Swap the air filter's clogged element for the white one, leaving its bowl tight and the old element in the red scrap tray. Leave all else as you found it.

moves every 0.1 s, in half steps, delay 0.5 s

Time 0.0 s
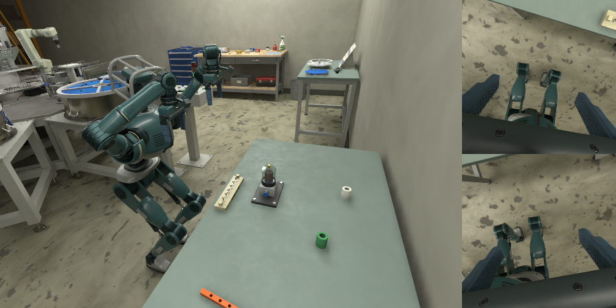C530 R441600474500600500468500405110e387580435 L477586534500600500468500405110e457565599

hold
R500496500 L500496500
R500488500e500488500 L500488500e500488500
R500476500e500474500 L500476500e501474502
R500464500e500462500 L500464500e501462502
R500454500e501456502 L500454500e499458498
R500444500e503452503 L500444500e496454493
R500448500e501454502 L500450500e497454497
R500458500e500458500 L500458500e500458500
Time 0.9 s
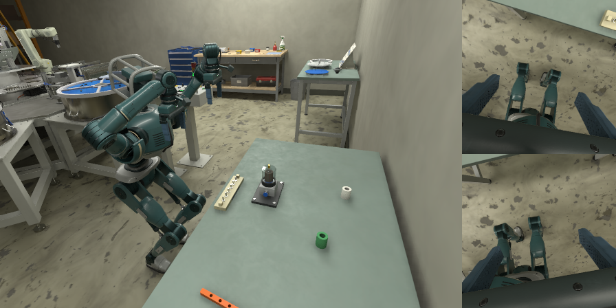C530 R441598474500600500468500405110e387577435 L477583534500600500468500405110e457563599

R500462500e500460500 L500460500e502460499
R500458500e500458500 L500458500e500458500
R500456500e500458500 L500458500e500458500
R500458500e500458500 L500458500e500458500
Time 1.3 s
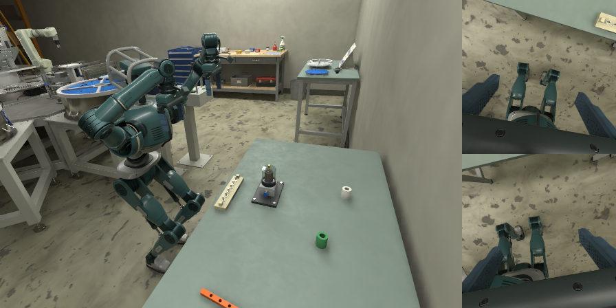C530 R441587474500600500468500405110e387567435 L477572534500600499468499405110e457553598

R500458500e500458500 L500458500e500458500
R500460500e500458500 L500458500e500458500
R500460500e500458500 L500460500e501458502
R500458500e500458500 L500458500e500458500
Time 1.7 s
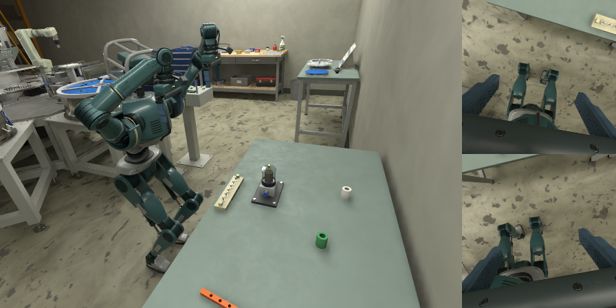C530 R440577474500600500468500405110e387559435 L477562534500600499468499405110e457544598

R500460500e500458500 L500460500e501460502
R500460500e500460500 L500460500e500460500
R500462500e499462498 L500462500e503460501
R500468500e499462496 L500470500e504460505
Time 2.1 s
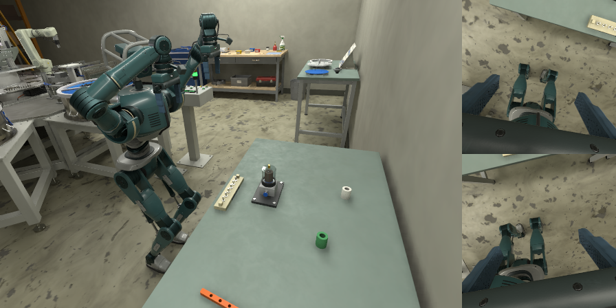C530 R441568474500600500468500405110e387550435 L477553534500600499468500405110e457535598

R500482500e497474497 L500482500e504472507
R500494500
hold
hold
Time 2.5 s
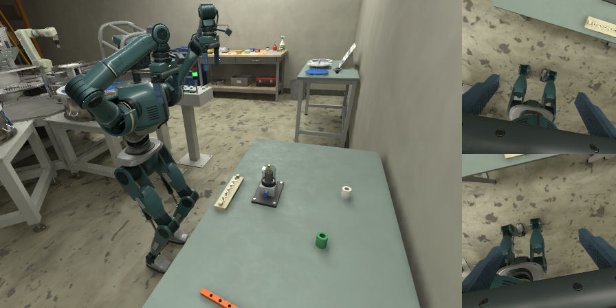C530 R441560474500600500468500405110e387541435 L477545534500600500468500405110e457526598

hold
hold
hold
B503497502
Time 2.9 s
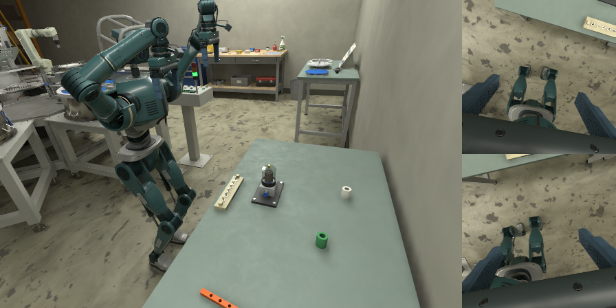C530 R441558474500600500468500405110e387538435 L477543534500600500468500405110e458523599

B507493506
B513488510
B517484513
B522480516
B525477519
B529474522
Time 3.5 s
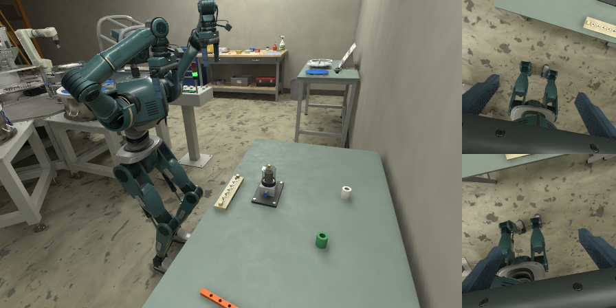C530 R441558473500600500468500405110e388538433 L478543534500600499468499405110e458523598

B532471524
B535468527
B538466529
B540464530
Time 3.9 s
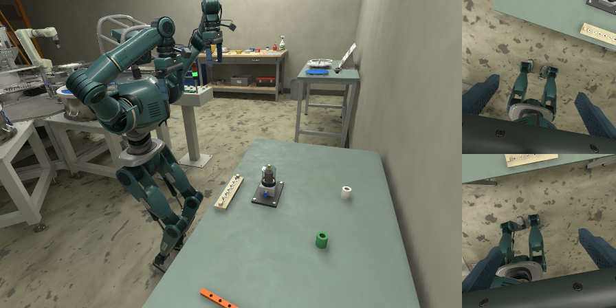C530 R450558467500600500472500404110e400537423 L484543529500600499472499404110e462523591

B541463530
B541463531
B541463531
B541463531
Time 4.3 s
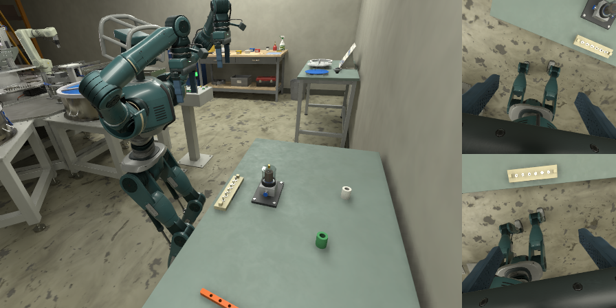C530 R466558456500600500479500402110e420537409 L495543521500600499479499402110e468523581

B540464530
B539465529
B537467528
B534469526
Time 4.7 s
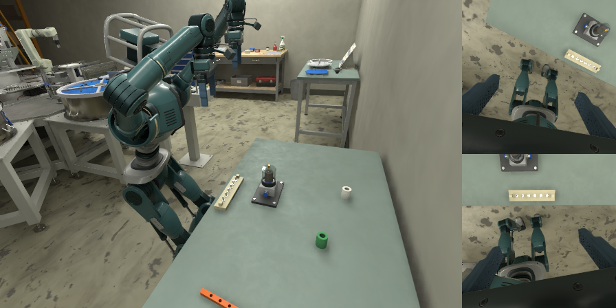C530 R486558444500600500488500401110e445537393 L510543511500600499488499401110e478523569

B530472523
B527475521
B523479518
B519482515
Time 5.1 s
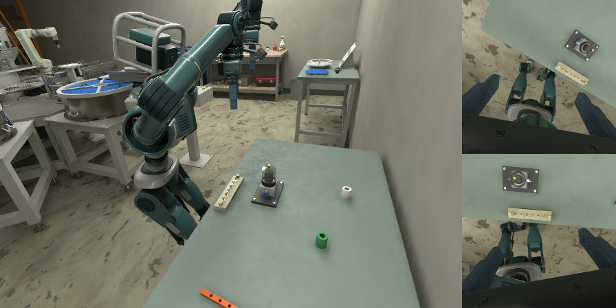C530 R507558435500600500497500400110e471537380 L525543504500600499497499400110e488523558

B515486511
L498498501 B510490508
B505495504
hold
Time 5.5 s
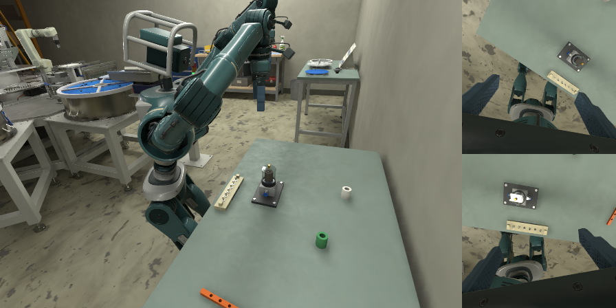C530 R524558429500600500504500400110e489537373 L536543499500600500504500400110e495523551

hold
hold
hold
hold
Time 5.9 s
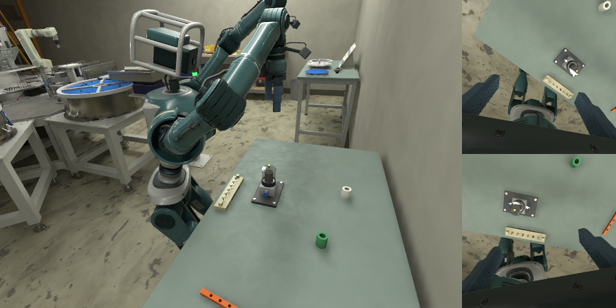C530 R531558426500600500507500400110e497538370 L542543497500600500507500400110e498523548

R500508494500502500500 L499508496500512500500
R501518485500504500492e487504487 L496518489500526500497
R503538472500508500500e473506475 L495534477500550500500
R505552458500512500490e470518466 L491548467500572500494e509510501
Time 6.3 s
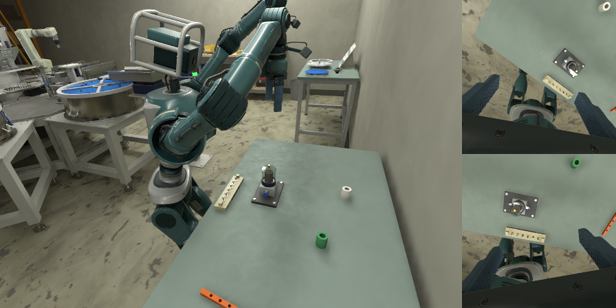C530 R531558427500600500507500400110e497537370 L541543497500600500507500400110e498523548

R507566449500514500500e476538457 L491560461500588500500e515514499
R509574443500516500492e477550455 L490564457500598500497e525524498
R510578440500516500500 L490568455500602500500e534534495
R507578439500516500492 L488568456500602500496e535538491
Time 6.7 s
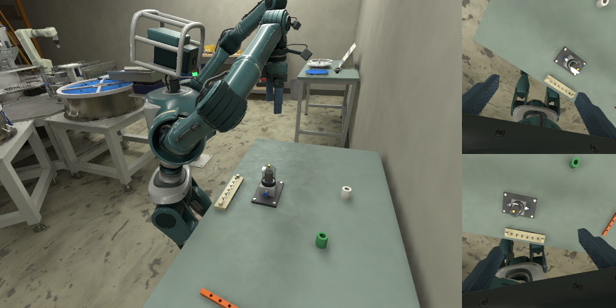C530 R531561424500600500505500400102e494538367 L541546495500600499494500400107e500524549

R507578439500516500500 L488568456500604500500e536540486
R508578441500518500492 L490566455500602500497e536542482
R508578441499518498500 L490568455500602500500e536544480
R506576441497516499494 L490568455501602502497e534544474
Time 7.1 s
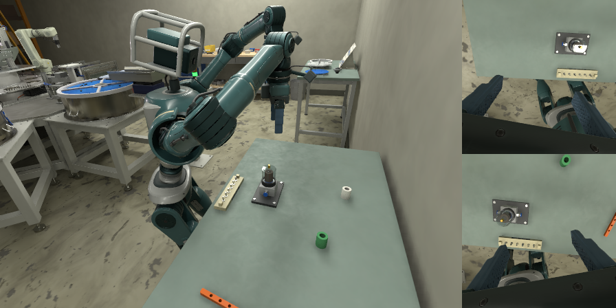C530 R533575413500600500494500400086e489548357 L539559487500600500433500425101e505529549

R506570446500514500500 L488568456501602502500e531546473
R506560454500512500500 L488568456500602500497e528546470
R504544467500510500500 L490568455498602501500e526548469
R502526480 L490568455500604500496e523548467
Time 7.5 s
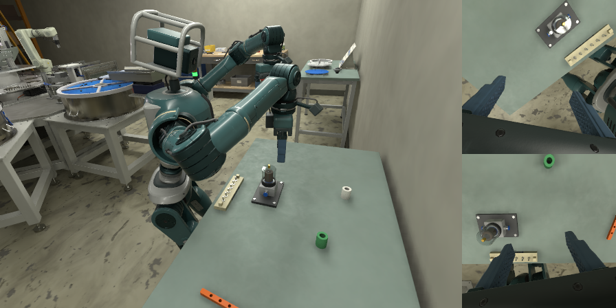C530 R535592401500600501482500402070e482560350 L537573477500600500400500492094e512538545

R501512491500502500500 L488566456500602500500e520548464
R501502497500502500503 L488566456500602500500e517548463
R500500500500500500503 L490570457500602500500e514546464
R500498500500500500496 L491570459500602500496e512548465
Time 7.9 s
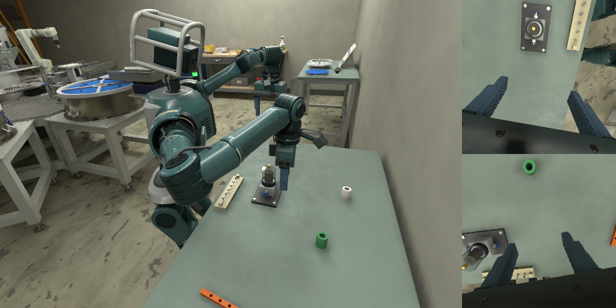C530 R536607390500600500472500404064e477569346 L534588467500600500422500563088e518548539

R500500500 L492570469500594500500e510550474
L496566480498582501500e508542487
L498554492498562501500
L499534498500538500500
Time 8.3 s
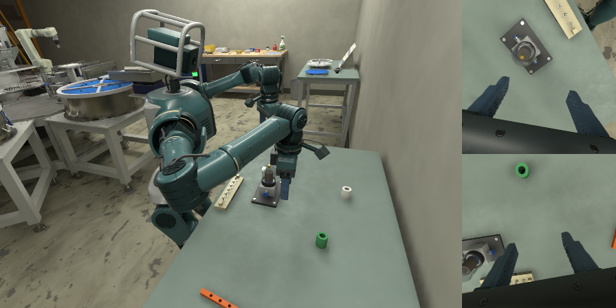C530 R536609388500600500470500405067e476569346 L531602458500600500487500599084e522558531

L500516500500518500500
hold
hold
hold
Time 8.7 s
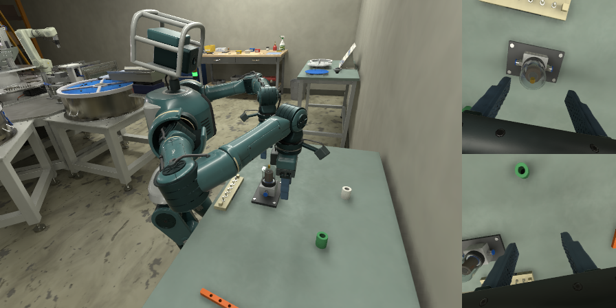C530 R536609388500600500470500405062e476569346 L530618452500600500553500585080e524567527

L500500500
L501504497
L503510497
L506522492500500500497
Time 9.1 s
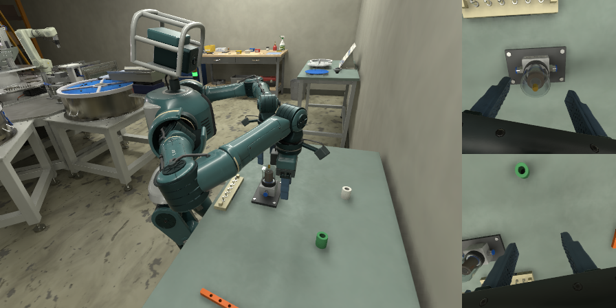C530 R536609388500600500470500405062e476569346 L530620452500600500560500580080e524569527

L510538486500500500507
L510552484500500500495
L507560489
L503562495500500500493
L500558500
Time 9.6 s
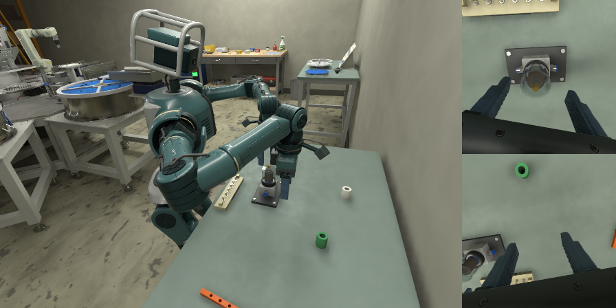C530 R536609388500600500470500405062e476569346 L531622451500600500560500580077e524570526

L500546500e500516500
L500532500
L500516500
L500506500500502500500
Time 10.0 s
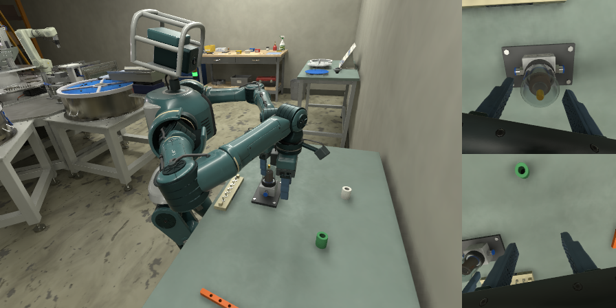C530 R536609388500600500470500405062e476569346 L532636449500600500560500580069e525577524

L500502500500502500503
hold
L500500500500500500460
L500500500500500500460
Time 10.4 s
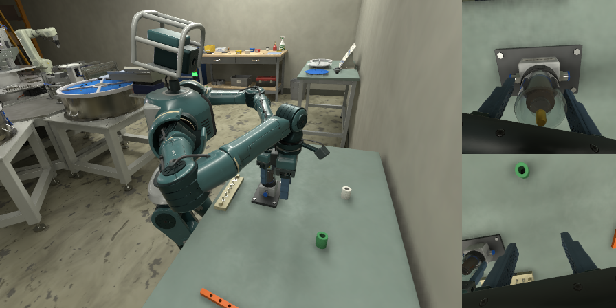C530 R536609388500600500470500405062e476570346 L532642449500600500560500580069e525580524

L500500500500500500460
L500500500500500500460
R500500500 L497500499500500500490
L497500499500500500490
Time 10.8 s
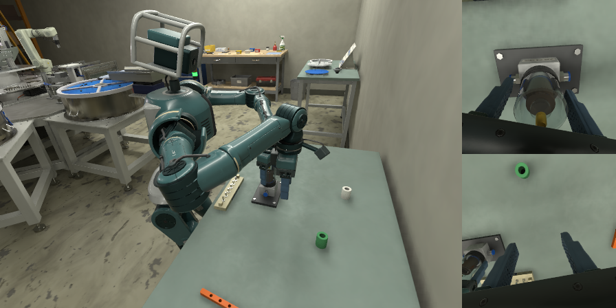C530 R536609388500600500470500405062e476570346 L532642449500600500561500579066e525580524

L497500499500500500490
hold
hold
hold
hold
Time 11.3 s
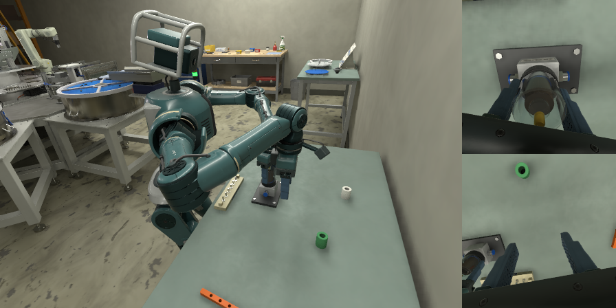C530 R536609388500600500470500405062e476570346 L532642449500600500561500580054e525580524

hold
L497500499500478500500
L497498499500452500500
L497498499500422500500
L497498499500400500500
L497498499499390498500e500496500
L497498497499388498500
L497498497499388498500e499492498
L499498496499388498500
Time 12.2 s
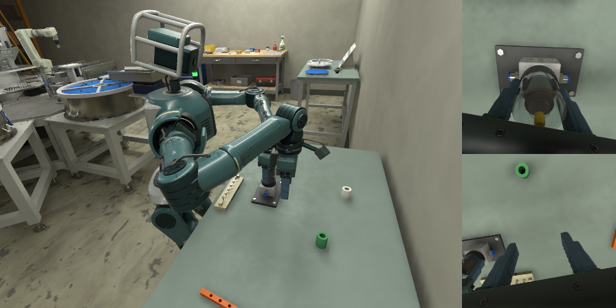C530 R536609388500600500470500405062e476570346 L532642449500600500542500591054e525580524

L499498496501388497500
L499498496501388497500e499492496
L499496496501390497500
L499496496501390497500
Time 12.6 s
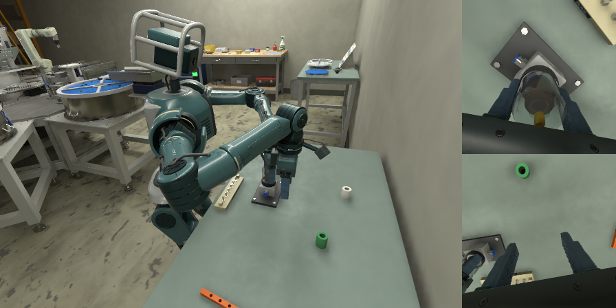C530 R536609388500600500470500405062e476569346 L532642449500600500455500589054e525580524

L500496494499388498500
L500496494499388498500e499492492
L501496496499388498500
L501496496501388497500
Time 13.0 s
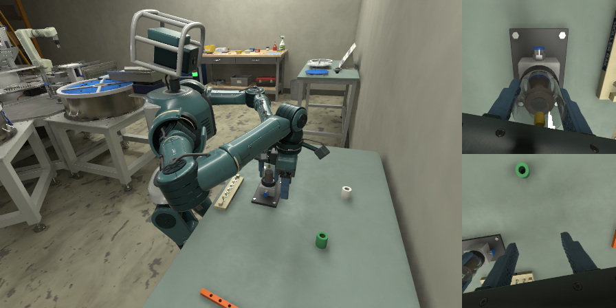C530 R536609388500600500470500405062e476570346 L532642449500600500408500538054e525579524

L501496496501388497500e499492496
L503496495501388497500
L503496495501388497500
L503494497501390497500e499490496
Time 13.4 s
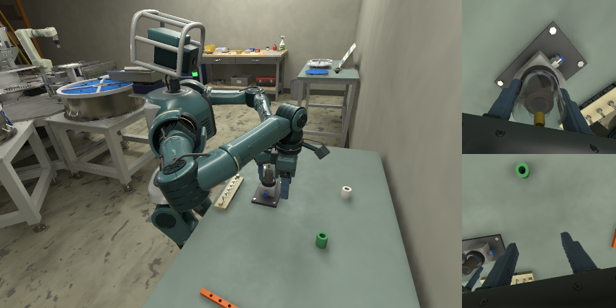C530 R536609388500600500470500405062e476569346 L532642449500600500408499460054e525579524

L503494497502388499500
L503494497502388499500
L503494497502388499500e499490496
L501494497502390499500
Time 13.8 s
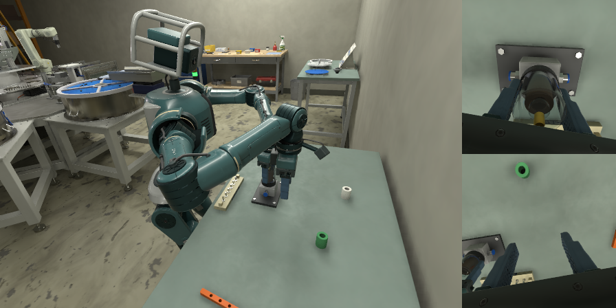C530 R536609388500600500470500405062e476569346 L532642449499600499466499406054e525579524

L502494499502410499500
L502494499502436499500
L502494499502466499500
hold
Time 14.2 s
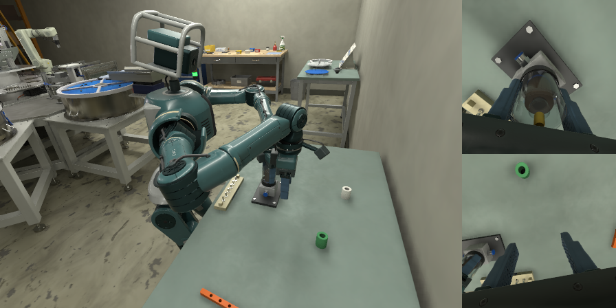C530 R536609388500600500470500405062e476570346 L532642449500600499553499415054e525577524

L502494499502498499500
hold
L502494499502500499514
L502494499502500499510
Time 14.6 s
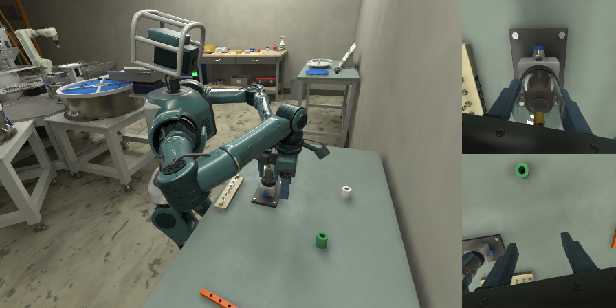C530 R536609388500600500470500405062e476569346 L532641449500600499586500449054e525577524

hold
hold
L498502501500504500500
L498502501500522500500
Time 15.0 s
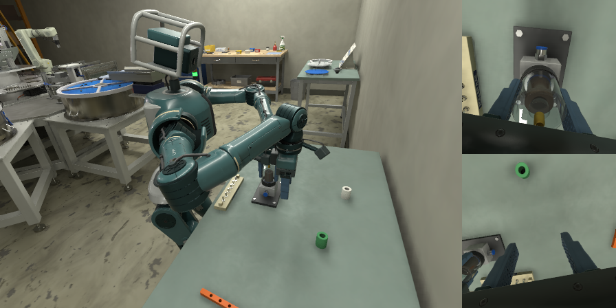C530 R536609388500600500470500405062e476569346 L532641449500600499587499451057e525577524

L500500500500546500500e500498500
L500500500501574502500
L500500500501596502500
L500502500500608500500e500504500
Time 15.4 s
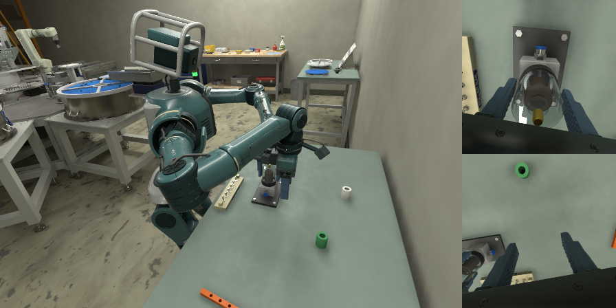C530 R536609388500600500470500405062e476569346 L532641449500600500587500450064e525577524

L500500500500610500500
L500500500500610500500
L500500500500610500500e500502500
L501500502500610500500
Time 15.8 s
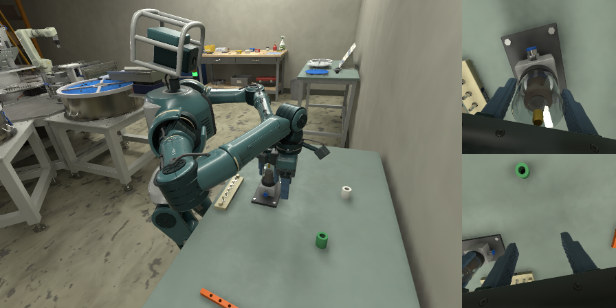C530 R536609388500600500470500405062e476569346 L532641449499600500552500415064e525577524

L500500500500610500500
L500502500500610500500e500502500
L500502500500610500500
L500500500500610500500
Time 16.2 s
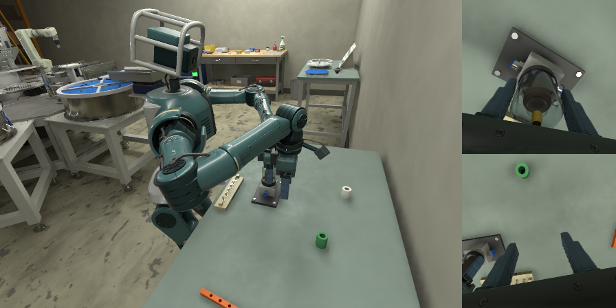C530 R536609388500600500470500405062e476569346 L532641449500600500474500403064e525578524

L500500500501610502500e499500498
L500500500502610499500
L500500500500610500500
L500500500500610500500
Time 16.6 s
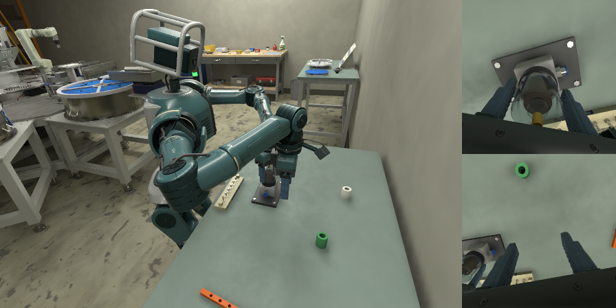C530 R536609388500600500470500405062e476569346 L532641449500600499412500453064e525579524

L503500501500608500500e500498500
L500500500500610500500
L500500500500610500500
L500502500500610500500
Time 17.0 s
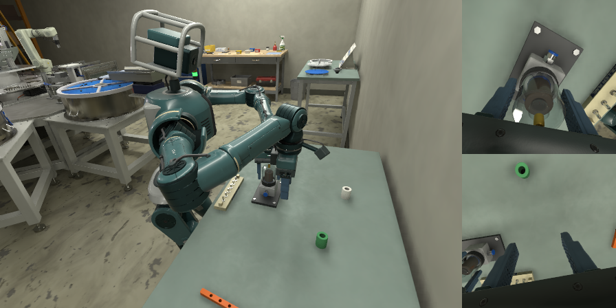C530 R536609388500600500470500405062e476570346 L532641449500600500405500531064e525579524

L500502500500610500500e499496498
L500500500501610502500
L500500500500606500500
L500502500500588500500
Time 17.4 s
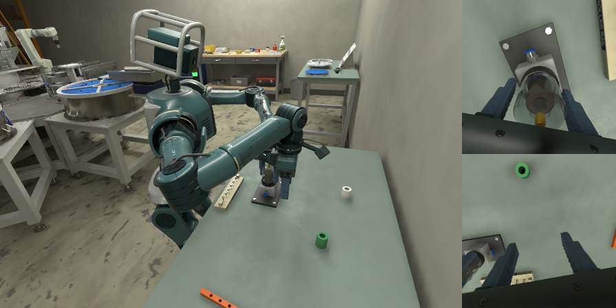C530 R536609388500600500470500405062e476569346 L532641449500600500466500594064e525580524

L500500500500562500460
L500498500500532500460
L500500500500512500460
L499500498500502500460
